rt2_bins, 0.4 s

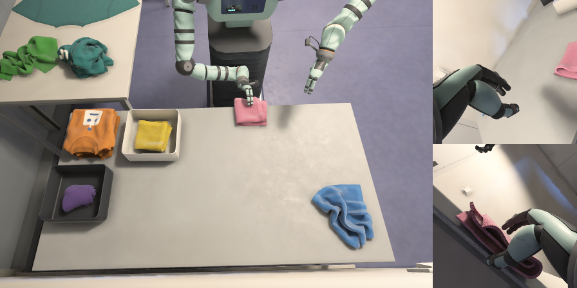R 458 22 765, 92 7 -38, 38 3 92, 56, tips 13 5 105, 18 73 105, 3 74 105. L 506 233 942, 19 -8 -98, -89 41 -21, 28, tips 12 -19 104, 18 -60 105, 3 -60 105. Base. Camera 1135 -121 1797, -42 -1 -91, 3 100 -3

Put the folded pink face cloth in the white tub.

0 128 128 136 128 131 128 115 128 132 128 128 123 128 128 122 128 128 128 128 128 128 128 167 128 128 128 128 128 128 128 128 128 128 128 128
